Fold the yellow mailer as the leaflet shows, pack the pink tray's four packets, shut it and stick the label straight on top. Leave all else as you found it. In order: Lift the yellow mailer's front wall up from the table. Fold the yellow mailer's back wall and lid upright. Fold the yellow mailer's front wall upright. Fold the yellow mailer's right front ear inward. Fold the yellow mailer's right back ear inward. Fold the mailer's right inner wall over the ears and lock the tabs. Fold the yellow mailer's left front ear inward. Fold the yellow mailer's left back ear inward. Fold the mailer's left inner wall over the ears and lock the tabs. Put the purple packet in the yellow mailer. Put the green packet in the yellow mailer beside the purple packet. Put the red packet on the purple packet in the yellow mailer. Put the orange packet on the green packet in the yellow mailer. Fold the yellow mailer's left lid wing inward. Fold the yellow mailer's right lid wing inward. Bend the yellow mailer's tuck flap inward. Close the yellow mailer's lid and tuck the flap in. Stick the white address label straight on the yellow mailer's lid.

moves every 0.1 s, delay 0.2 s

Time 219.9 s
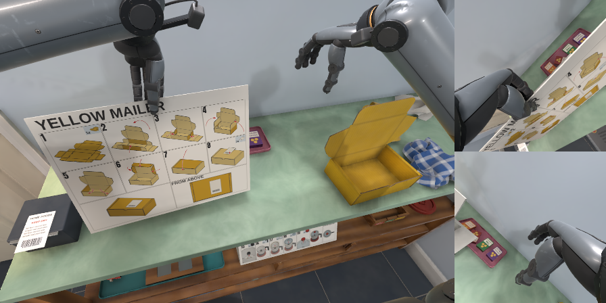C548 R553562370493598516460482590080t516499624i528595625m506595625r483595621e612572282 L463562341490593464521466408000t517461622i524448623m506449624r487450620e399527284

L491461505e508473491
L483470499500499500500e499482487
R498501500 L473481492501497500500e488493484
R493509504500501499500 L461489486501496501500e477500477
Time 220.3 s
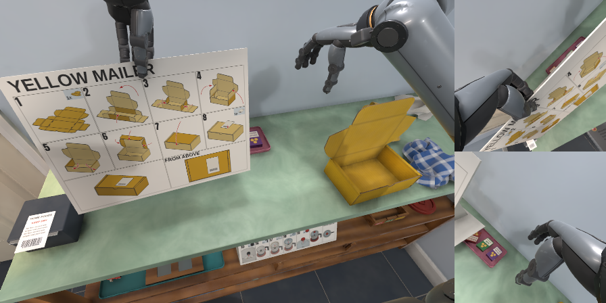C548 R553562370493598516460482590080t516499624i528595625m506595625r483595621e612573282 L460543344491593464521466408000t517461622i524448623m506449624r487450620e402513280

R487520509499503499500 L453493482501496501500e472502471
R481533515498505498500 L450494480502495500500
R477541520498506497500 L450494480502495500500
R475544521499506497500 L451494481501496501500
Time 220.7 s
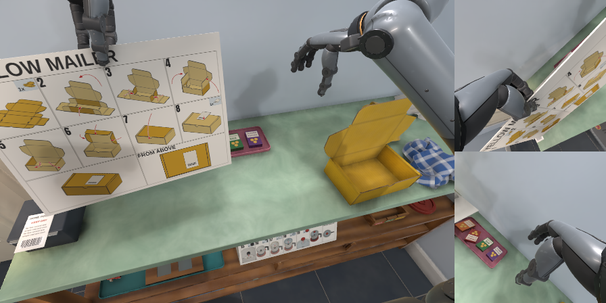C548 R550566372494599516461483591080t516499624i528595625m506595625r483595621e611573284 L446538340492593465525468409000t517461622i524448623m506449624r487450620e394513272

R475545521499506497500 L451495481501496501500
R475545521498506497500 L451494480501495501500
R475545521498506497500 L450494480501495501500
R474545521499506498500 L450494480501496500500t504469484m500512493r500501500
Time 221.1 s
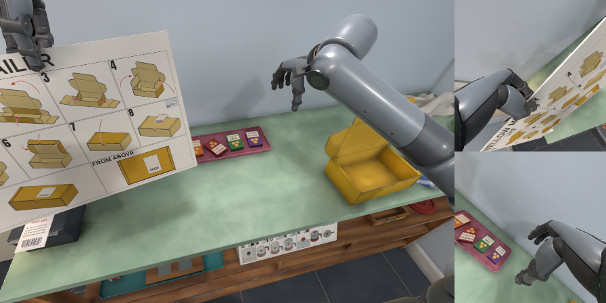C548 R540587383500599512470488595080t516499624i528595625m506595625r483595621e601580292 L422536330494594468532471410000t517461622i524448623m506449624r487450620e381517253

R474546522499506498500 L451494480501496500500
R476547521499506497500 L451494480502495501500
R478549519499506497500 L454495482502495501500
R484549513499504498500 L471496488
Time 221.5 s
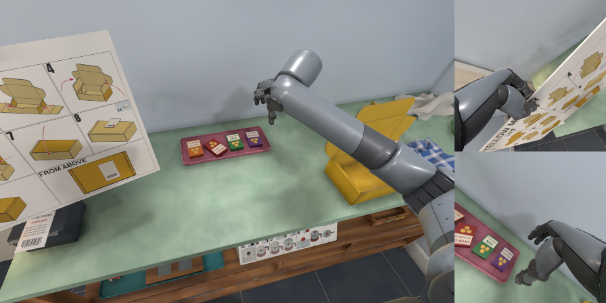C548 R530604391504600509477492597080t516499624i528595625m506595625r483595621e593585298 L403535323496595469538472412000t517461622i524448623m506449624r487449620e377520242

R492545506500502499500 L489497495
R498531503
R501515501
R501504500
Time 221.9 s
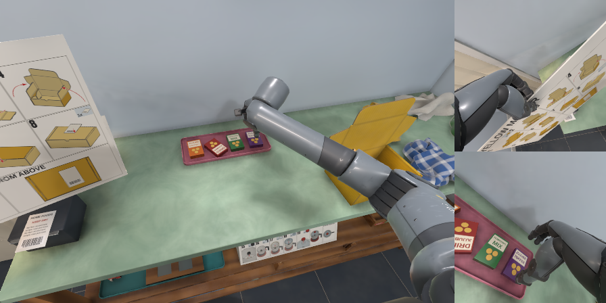C548 R524624397508599507483495598080t516499624i528595625m506595625r483595621e583591301 L390534318497596471542474413000t517461622i524448623m506449624r487449620e376521234

hold
hold
hold
L501499500
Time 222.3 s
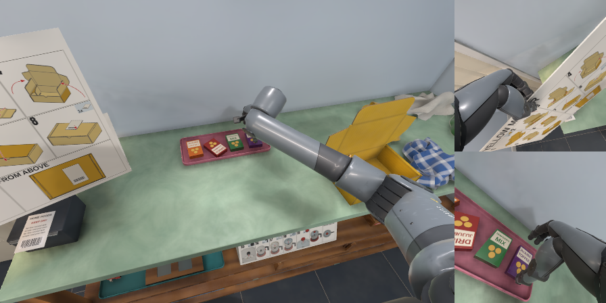C548 R523628397508599507483494598080t516499624i528595625m506595625r483595621e582593300 L390533318497595470542474413000t517461622i524448623m506449624r487449621e376521234

hold
R501499500
L501499499
R501499500
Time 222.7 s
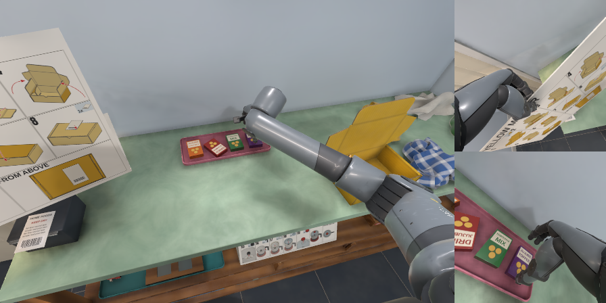C548 R523628397508599507483494598080t516499624i528595625m506595625r483595621e582593300 L390533318497595470542474413000t517461622i524448623m506449624r487449621e376521234

hold
hold
hold
R502512499498501499500t500498500i500501500m500502500r500502500
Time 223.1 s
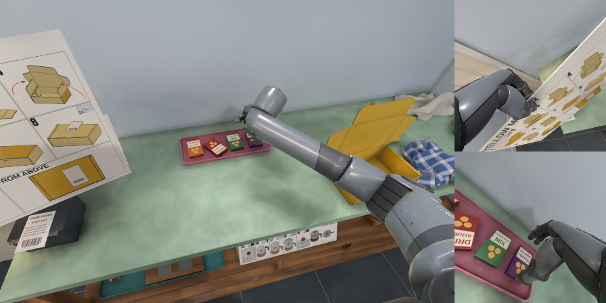C548 R524628398508599507483494598080t516499624i528595625m506595625r483595621e582592300 L390533318497595470542474413000t517461622i524448623m506449624r487449620e376521234

R503524498497501498500
R501524498i500501500
R501517500
R501509500
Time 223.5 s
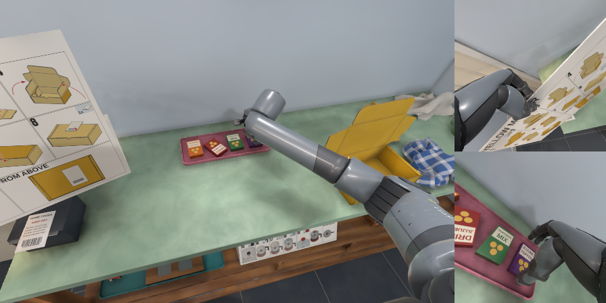C548 R524633397509599505484497599082t516497624i528596625m506596625r483596621e581594300 L390533318497595470542474413000t517461622i524448623m506449624r487449620e376521234

hold
R500500499500500500500
hold
Rt500503500i500497500m500498500r500497500
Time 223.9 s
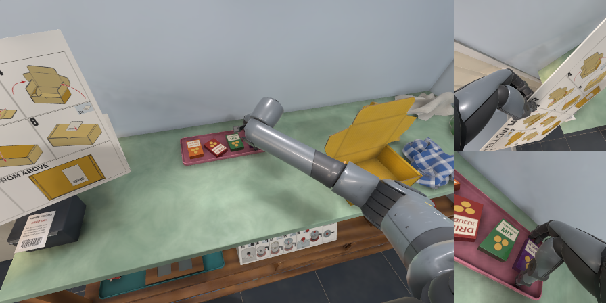C548 R525638397510599504484497599083t516497624i528596625m506597625r483597621e580595299 L390533318497595470542474413000t517461622i524448623m506449624r487449620e376521234

R500500500t500508500i499491500m500492500r501491500
R500501500t500504500i500499500m500500499r501494500
Rt500505501i500497501m500498500r500495500
Rt501511501i500495501m500499500r500499500
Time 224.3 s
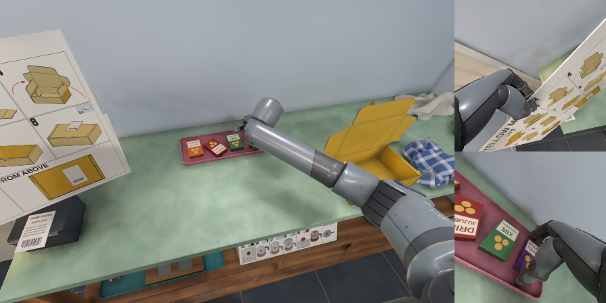C548 R525638397510599504484497599074t516501624i528591625m506592625r483591621e580595299 L390533318497595470542474413000t517461622i524448623m506449624r487449620e376521234

Rt501515500i499492500m500496500r500498500
Rt501514500m500497500r500497500
R500499500t501514500i499492500m500496500
R500496500i499491500
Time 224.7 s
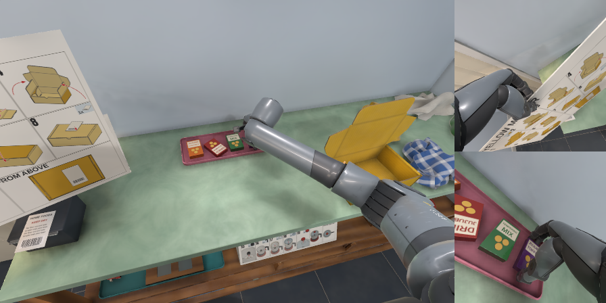C548 R525638397510599504484498599072t517503624i528591625m506592625r483591621e580595299 L390533318497595470542474413000t517461622i524448623m506449624r487449620e376521234

R500484500e504492504
R500473500t500514500
R501479500
hold
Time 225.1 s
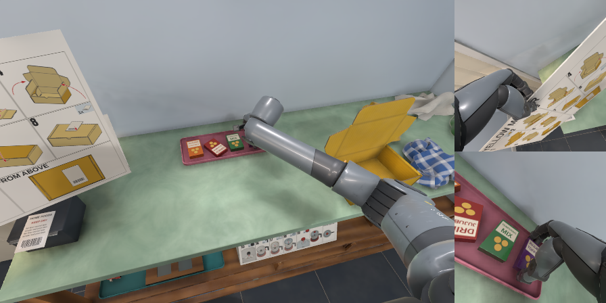C548 R524635397510599504484498599071t517503624i528590625m506591625r483591621e581594299 L390533318497595470542474413000t517461622i524448623m506449624r487449620e376521233

R501499500
hold
R501496500
R505480498
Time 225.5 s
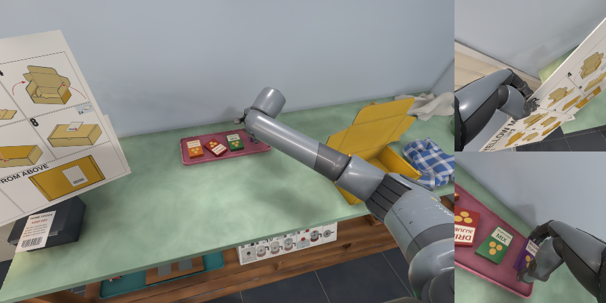C548 R525630397510599504484497599071t516503624i528590625m506591625r483591621e582592301 L390533318497595470542474413000t517461622i524448623m506449624r487449620e376521234

R511462495500499501500
R525450489499498502500
R539447484499497502500
R546446482499497502500
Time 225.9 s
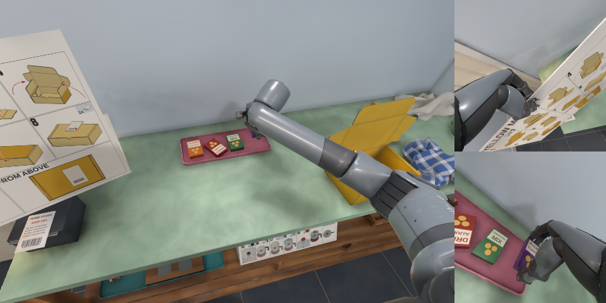C548 R527622396509599505483497599071t516503624i528590625m506591625r483591621e584590300 L390534318497595470542474413000t517461622i524448623m506449624r487449620e376521233

R546447481499496503500
R545448481499496503500
R545447482499497503500e531474480
R545447482499497503500
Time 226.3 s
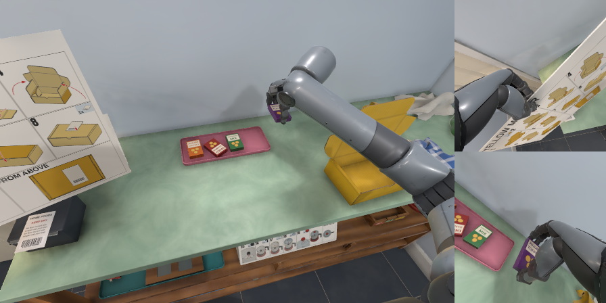C548 R544600389505600504479497598071t516503624i528590625m506591625r483591621e599582294 L390533318497595470542474413000t517461622i524448623m506449624r487449620e376521234

R546450480499496503500
R547461474499497502500
R549473467
R552486460e518506460
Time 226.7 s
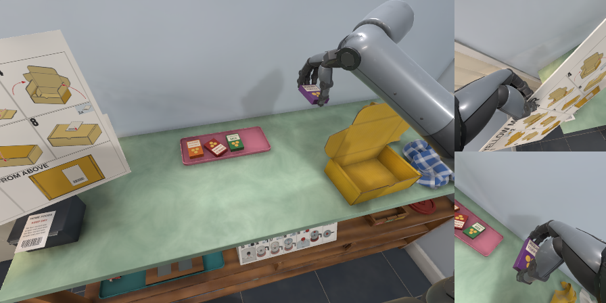C548 R565576379500600504473496596071t516503624i528590625m506591625r483591621e613570281 L390533318497595470542474413000t517461622i524448623m506449624r487449620e376521234

R553495455499500500500
R554499453
R554500454t502515501r500497500
R549504458
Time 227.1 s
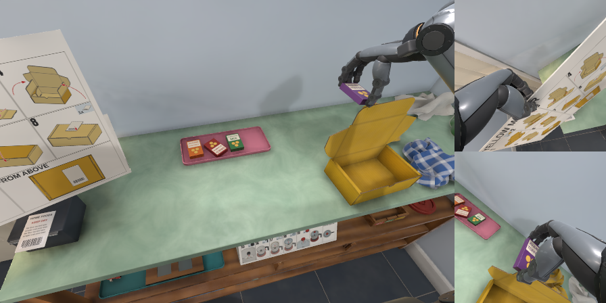C548 R583570363499600505472495596071t516503624i528590625m506591625r484590621e618574268 L390533318497595470542474413000t517461622i524448623m506449624r487449620e376521234

R540509464
R526519476498500499500
R512530488498500498500
R500546498
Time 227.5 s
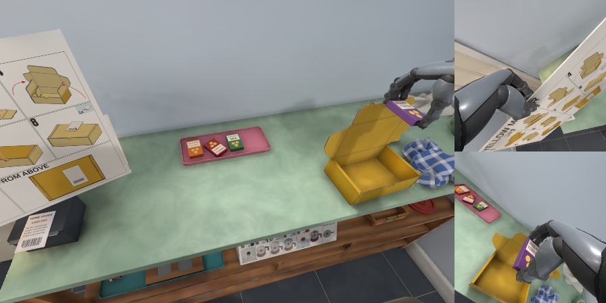C548 R603572346499600505472495596071t517503624i528590625m506591625r484590621e618584253 L390533318497595470542474413000t517461622i524448623m506449624r487449620e376521234

R492558504499500498500
R489564505499500497500
R489564505499500497500
R491560504
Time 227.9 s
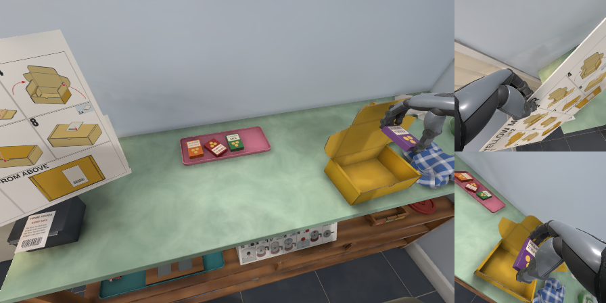C548 R604590344501600503472498596071t517503624i528590625m506591625r484590621e614592245 L390533318497595470542474413000t517461622i524448623m506449624r487449620e376521234

R493555503500500498500
R496550502
R499546500t500515500
R500541499
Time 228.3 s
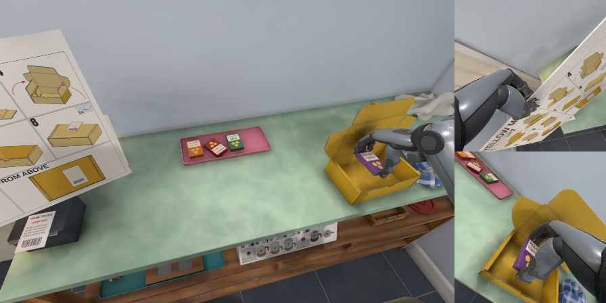C548 R600619346505600501472500596071t517503624i528590625m506591625r484590621e608600237 L390533318497595470542474413000t517461622i524448623m506449624r487449620e376521234

R500534499
R500522499
R500512499
R500505500
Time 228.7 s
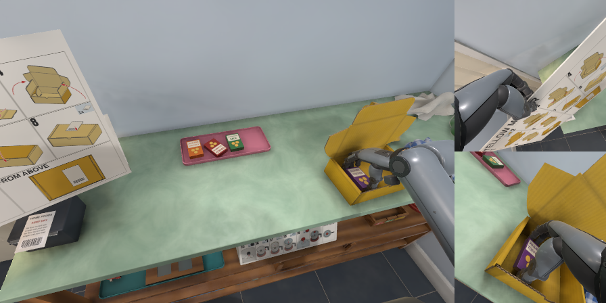C548 R600634346505600501472500596071t516503624i528590625m506591625r484590621e605603234 L390533318497595470542474413000t517461622i524448623m506449624r487449620e376521234

hold
hold
hold
R500501499t500507500i500496500m500498500r500499500
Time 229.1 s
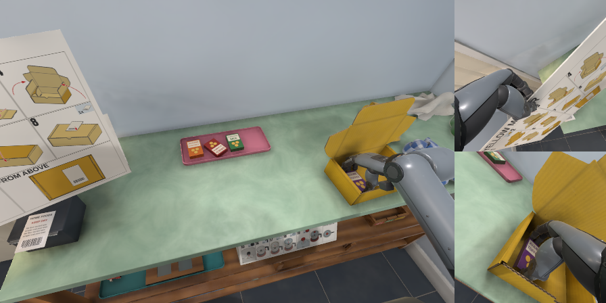C548 R600638346505600501472500596071t516503624i528590625m506591625r484590621e604604234 L390533318497595470542474413000t517461622i524448623m506449624r487449620e376521234

Rt500500501i500499500m500499500r500499500
R500499500t500499500i500501500m500501500r500501500
R501494500t500499500i500502500m500502500r500502500 Li499517492m500513492r500501500
R501477499i500502500m500503500r500503500
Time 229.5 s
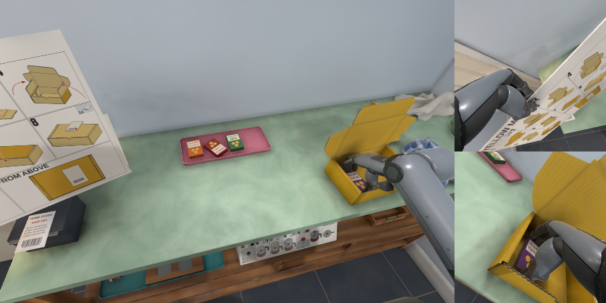C548 R600638346505600502472500596073t516501624i528591624m506591625r484590621e604604234 L390533318497595470542474413000t517461622i524448623m506449624r487449620e376521234

R501460499t500499500r500502500
R501451498i500502500m500502500r500503500
R501448498i500502500r500503500
R505444497500500501500
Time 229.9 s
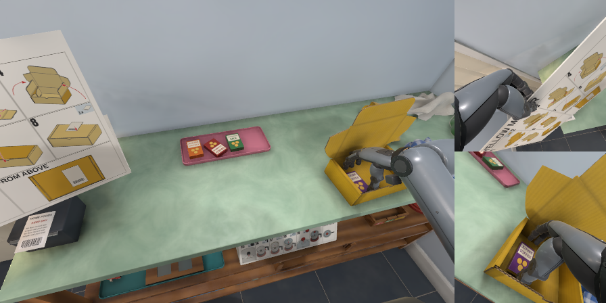C548 R600626346505600502472500596077t516500624i528593625m506594625r483592621e608600236 L390533318497595470542474413000t517461622i524448624m506449624r487449621e376521234

R509440496500500502500t501499500
R511436495500500503500
R511434495500500503500
R509436496500500503500
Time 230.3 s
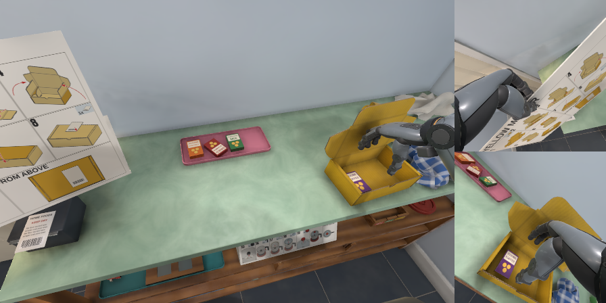C548 R602605344504600502472499596079t516500624i528595625m506595625r483595621e612596240 L390533318497595470542474413000t517461622i524448624m506449624r487449621e376521234

R506441499501500503500
R497458505
R486476512
R468490523
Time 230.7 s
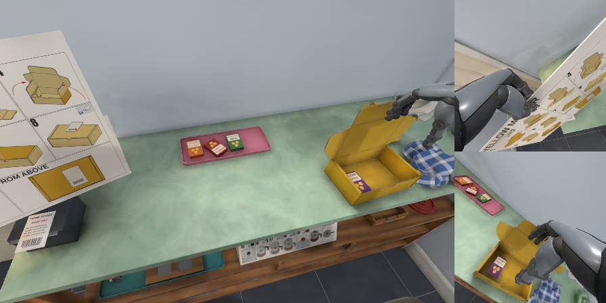C548 R605578343500600503472497596079t517499624i528595625m506595625r483595621e617587249 L390533318497595470542474413000t517461622i524448624m506449624r487449621e376521234

R453496533
R446499538
R443501539
R443501539501500501500
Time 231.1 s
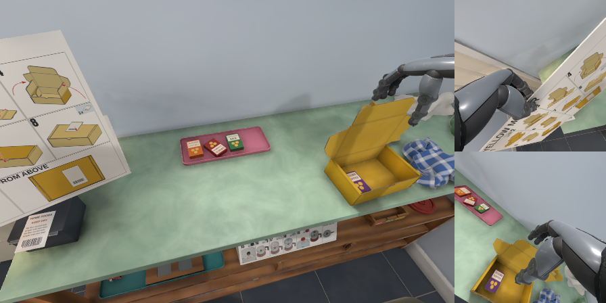C548 R593571352500600503472497596079t517499624i528595625m506595625r483595621e619579259 L390533318497596471542474413000t517461622i524448624m506449624r487449621e376521234

R444502538
R445509535
R445518531e477506539
R446530524 L500499500
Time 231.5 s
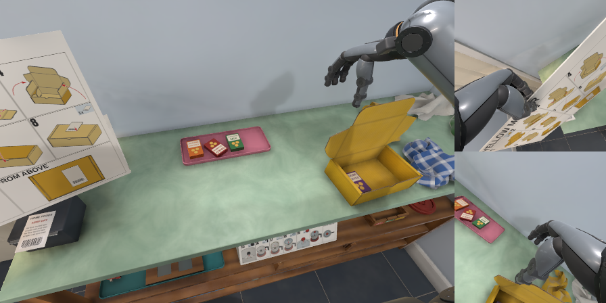C548 R570571369500600502472498596079t517499624i528595625m506595625r483595621e617567275 L390533318497596471542474413000t517461622i524448624m506449624r487449621e376521234

R447539519502500500500
R447543516
R447544515502500500500
R447544514
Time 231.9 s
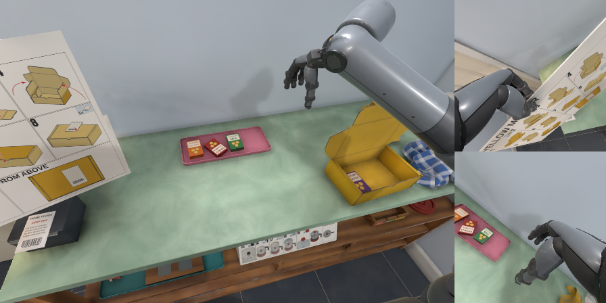C548 R548582380500600503473497596079t517499624i528595625m506595625r483595621e607571290 L390534318497595470542474413000t517461622i524448624m506449624r487449621e376521233

R447545515502500500500
R447545515503500500500
R448546514
R458546511
